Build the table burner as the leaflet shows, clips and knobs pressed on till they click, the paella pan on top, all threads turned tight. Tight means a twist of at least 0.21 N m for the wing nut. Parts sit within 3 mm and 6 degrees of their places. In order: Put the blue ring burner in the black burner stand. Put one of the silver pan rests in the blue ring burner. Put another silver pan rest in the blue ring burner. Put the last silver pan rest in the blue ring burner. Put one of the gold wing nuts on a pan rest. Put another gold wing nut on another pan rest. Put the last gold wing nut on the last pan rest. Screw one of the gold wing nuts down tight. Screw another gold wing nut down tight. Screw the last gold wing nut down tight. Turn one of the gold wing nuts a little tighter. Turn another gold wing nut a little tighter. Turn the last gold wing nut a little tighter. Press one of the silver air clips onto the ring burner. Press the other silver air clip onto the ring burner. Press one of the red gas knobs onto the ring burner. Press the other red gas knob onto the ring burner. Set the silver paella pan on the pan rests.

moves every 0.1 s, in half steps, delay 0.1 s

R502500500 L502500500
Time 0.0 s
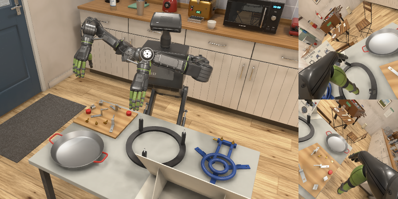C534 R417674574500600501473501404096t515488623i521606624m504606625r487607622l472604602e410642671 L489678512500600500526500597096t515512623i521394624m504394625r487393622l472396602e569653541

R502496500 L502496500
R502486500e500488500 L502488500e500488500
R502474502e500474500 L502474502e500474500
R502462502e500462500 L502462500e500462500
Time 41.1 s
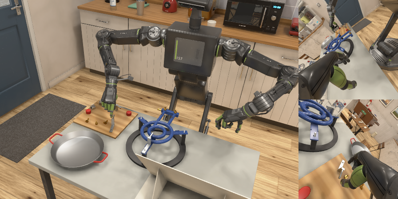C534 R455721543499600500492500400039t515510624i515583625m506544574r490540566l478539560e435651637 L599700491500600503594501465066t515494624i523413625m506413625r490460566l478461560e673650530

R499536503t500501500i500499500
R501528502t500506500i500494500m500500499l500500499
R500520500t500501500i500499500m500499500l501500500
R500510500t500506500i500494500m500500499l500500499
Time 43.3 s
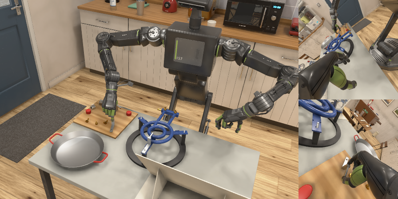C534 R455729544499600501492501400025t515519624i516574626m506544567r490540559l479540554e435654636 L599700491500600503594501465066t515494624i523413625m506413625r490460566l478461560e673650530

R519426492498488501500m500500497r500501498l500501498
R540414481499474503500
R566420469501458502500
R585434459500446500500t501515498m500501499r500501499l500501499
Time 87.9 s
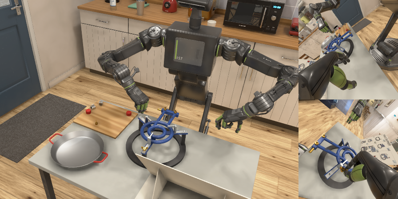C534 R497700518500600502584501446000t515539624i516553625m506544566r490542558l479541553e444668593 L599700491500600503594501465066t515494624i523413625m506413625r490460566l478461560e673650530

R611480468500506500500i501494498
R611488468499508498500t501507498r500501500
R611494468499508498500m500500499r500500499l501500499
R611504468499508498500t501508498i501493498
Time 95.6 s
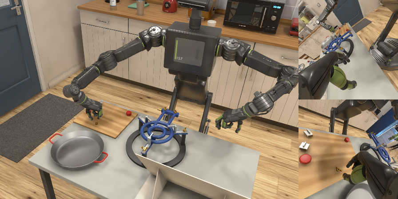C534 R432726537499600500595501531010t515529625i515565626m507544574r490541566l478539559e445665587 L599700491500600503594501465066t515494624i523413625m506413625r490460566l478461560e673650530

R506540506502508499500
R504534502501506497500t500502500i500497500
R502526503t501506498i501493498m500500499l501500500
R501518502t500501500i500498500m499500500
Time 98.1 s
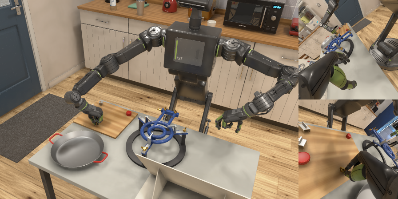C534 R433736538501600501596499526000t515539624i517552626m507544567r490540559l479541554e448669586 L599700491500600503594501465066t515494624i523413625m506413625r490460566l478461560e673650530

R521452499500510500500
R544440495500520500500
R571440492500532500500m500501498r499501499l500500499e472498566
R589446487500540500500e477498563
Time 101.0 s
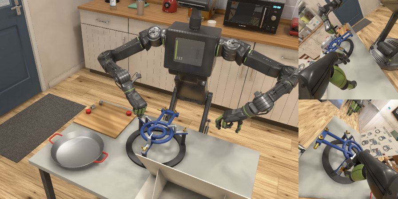C534 R493713526500600501577500436000t514539624i517552626m507545563r490543556l478541551e441672606 L599700491500600503594501465066t515494624i523413625m506413625r490460566l478461560e673650530

R499488503t504512496i502489496r500501500
R500488500
R501492502
hold
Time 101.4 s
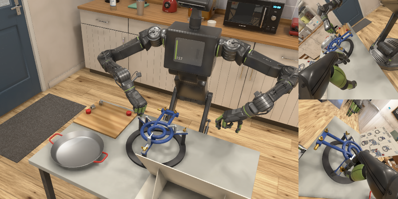C534 R493711526500600501577501436000t515539624i517552626m507545563r490543556l478541551e441671606 L599700491500600503594501465066t515494624i523413625m506413625r490460566l478461560e673650530

hold
hold
R498486501
R498476501
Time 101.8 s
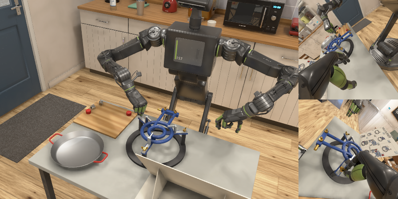C534 R493710526500600501577501436000t516539624i517552626m507545563r490543556l478541551e441671606 L599700491500600503594501465066t515494624i523413625m506413625r490460566l478461560e673650530

R500492500
R501514502
R501516502
hold
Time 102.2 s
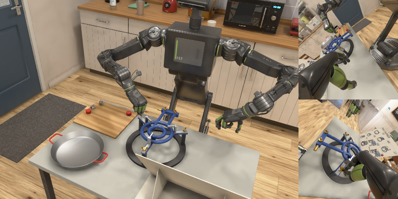C534 R493709526500600501577501436000t516539624i517552626m507545563r490543556l478541551e441671606 L599700491500600503594501465066t515494624i523413625m506413625r490460566l478461560e673650530

hold
hold
R499506503501498502500
R498512501
R500514500
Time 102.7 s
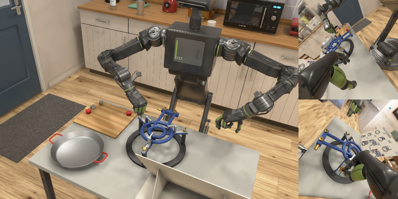C534 R493710526499600501577501437000t516539624i517552626m507545563r490543556l478541551e441671606 L599700491500600503594501465066t515494624i523413625m506413625r490460566l478461560e673650530

R500514500
R498512501
R499508503
hold
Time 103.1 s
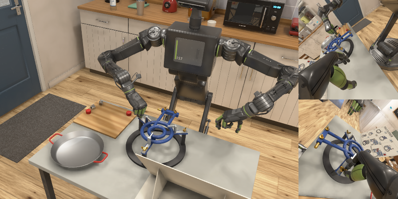C534 R493713526499600501577502437000t516539624i517552626m507545563r490543556l478541551e442672606 L599700491500600503594501465066t515494624i523413625m506413625r490460566l478461560e673650530

hold
R500500500
hold
hold
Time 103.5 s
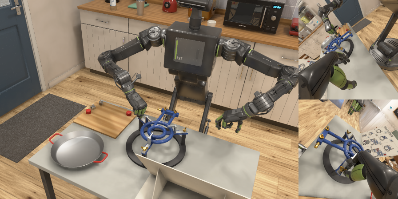C534 R493713526499600501577502437000t516539624i517552626m507545563r490543556l478541551e442672606 L599700491500600503594501465066t515494624i523413625m506413625r490460566l478461560e673650530

hold
R500504500t501510497i501491497
Rt500503499i500497499
R499502503t500499500i500501500
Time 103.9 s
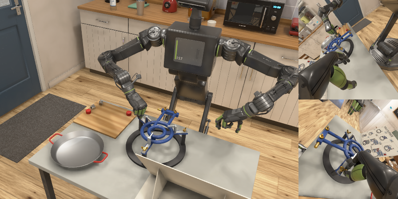C534 R493714526499600501577502437000t516539624i516552626m507545563r490543556l478541551e442672606 L599700491500600503594501465066t515494624i523413625m506413625r490460566l478461560e673650530

Rt500497500i500503500
Rt501495500i500505500
Rt500491500i499511499m500499505r500498504l500500503
Rt500493500i499509500m500499504r500499503l500499503
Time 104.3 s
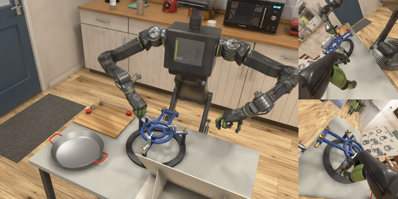C534 R493714526499600501577502437000t516535625i517556626m507545563r490543556l478541551e442672606 L599700491500600503594501465066t515494624i523413625m506413625r490460566l478461560e673650530

Rt499497500i499506500m500499508r500498507l501498506
Rm500500504r500499504
Rm500501504r500500504l500500503
R500498500m500500502r500500502l500500502
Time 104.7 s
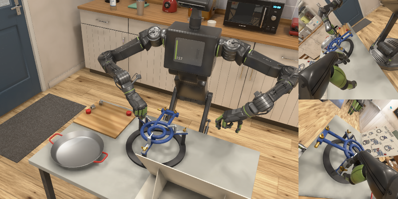C534 R493714526499600501577502437009t515530625i516563626m507543570r490541562l479539557e442672606 L599700491500600503594501465066t515494624i523413625m506413625r490460566l478461560e673650530

R501486502m500500502r500500502l500500502
R499470503501500497500m499500502r500500502
R493452512493500486500m499500502r500500502
R489442519487500473500r500499501
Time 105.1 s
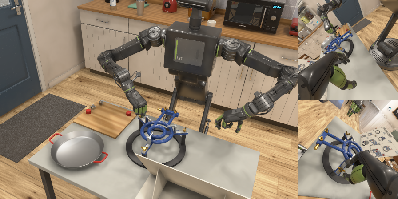C534 R493709526501600501577500437008t515530625i516563626m506544573r490541565l478539559e441671606 L599700491500600503594501465066t515494624i523413625m506413625r490460566l478461560e673650530

R484462527485500462500r500499501
R483488528483500459500m500500501
R487512520488500470500
R494522509493500486500
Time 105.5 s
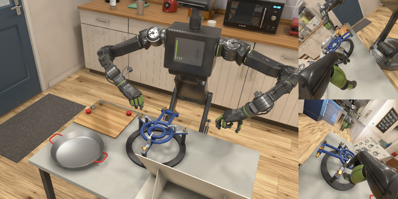C534 R491703530524597490574475438008t515530625i516563626m506544574r490540566l478539559e439670619 L599700491500600503594501465066t515494624i523413625m506413625r490460566l478461560e673650530

R499518503
R501508502499500498500
R501502502
hold
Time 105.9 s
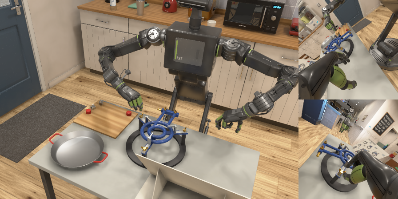C534 R490706531531594487572468439008t515530625i516563626m506544574r490540566l478539559e439671623 L599700491500600503594501465066t515494624i523413625m506413625r490460566l478461560e673650530

hold
Rt514506499i499511501m500499504r500500501
Rt538523491i500539498m499509530r499500517l501499506
Rt549541477i504564485m497551551r496527548l497508530
Rt537554462i509563475m497596532r493578547l487541544
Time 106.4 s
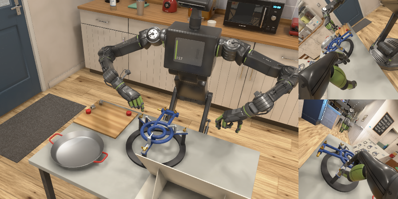C534 R490706531531594487572468439008t530536624i515576627m506543582r490539570l479539560e439671623 L599700491500600503594501465066t515494624i523413625m506413625r490460566l478461560e673650530

Rt505555456i508539478m500597501r493598517l478575525
Rt491536470i508521482r496577488l482574498
Rt493514488i504506494m501519488l492541487
Rt499499501i499491508m500501499l500512492
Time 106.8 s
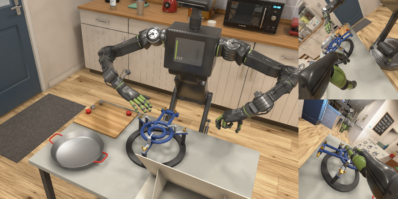C534 R490706531531594487572468439029t562598579i524639602m504645611r483631609l459605599e439671622 L599700491500600503594501465066t515494624i523413625m506413625r490460566l478461560e673650530

Rt498485510i492460526m499462518r501480512l501496503
Rt488472513i491428527m500414505r503433515l506464514
Rt475461507i495422514m502405470r506405483l515429497
Rt467458495i499447502m503435450r506423455l517430469
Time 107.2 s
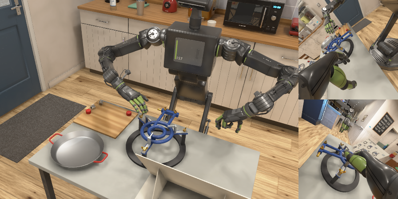C534 R490706531531594487572468439004t556588587i518606624m504608625r484616616l460608597e439671623 L599700491500600503594501465066t515494624i523413625m506413625r490460566l478461560e673650530

Rt475469494i500476497r504464453l508457457
Rt486483494l505489472
Rt494493497i500497499m500499496r501499493l504500489
R501504502t497497497i501494498r500501495l501501496
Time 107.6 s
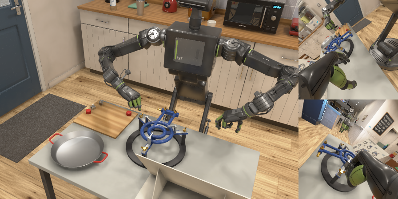C534 R490706531531594487572468439000t524546582i516553626m506544576r490539570l477538563e439671623 L599700491500600503594501465066t515494624i523413625m506413625r490460566l478461560e673650530

R502522503500502500500
R503542505l500500499
R502544503i500498499
R503534501
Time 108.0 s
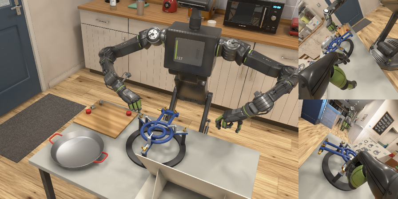C534 R491712532531594487572468438000t521544580i517548624m506543575r490540566l478539560e440673623 L599700491500600503594501465066t515494624i523413625m506413625r490460566l478461560e673650530

R509518503i500498500
R516506506
R520500506
R520498501i500502501e498496494
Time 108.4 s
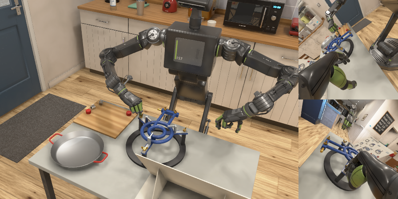C534 R493715532531594487572468438000t521544580i517546624m506543575r490540566l478539560e441675624 L599700491500600503594501465066t515494624i523413625m506413625r490460566l478461560e673650530

R518500495i500502501
R518500491i500503501
R516500487i499504501
R511498483i499506502
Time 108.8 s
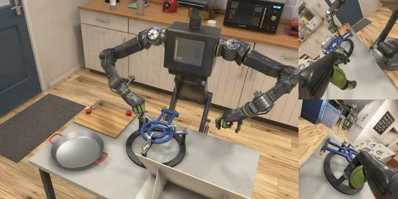C534 R496715532531594487572468438000t521544580i518543623m506543575r490540566l478539560e441675622 L599700491500600503594501465066t515494624i523413625m506413625r490460566l478461560e673650530

R504498481i499506502
R497500478
R489500479i499504502
R484500482i499505502
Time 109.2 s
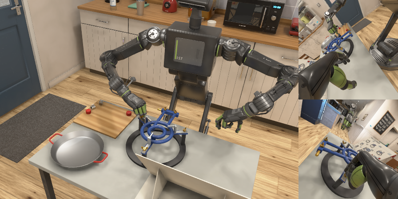C534 R497715528531594487572468438000t521544580i518545623m506543575r490540566l478539560e442677618 L599700491500600503594501465066t515494624i523413625m506413625r490460566l478461560e673650530

R480500487i499505502
R478500493
R477500498i499502500
R479500504
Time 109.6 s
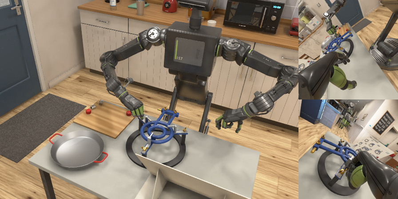C534 R494715525531594487572468438000t521544580i516553626m506543575r490540566l478539560e443677616 L599700491500600503594501465066t515494624i523413625m506413625r490460566l478461560e673650530

R482502512i500499499
R487502516i500499500
R492500517i500499500
R499500520
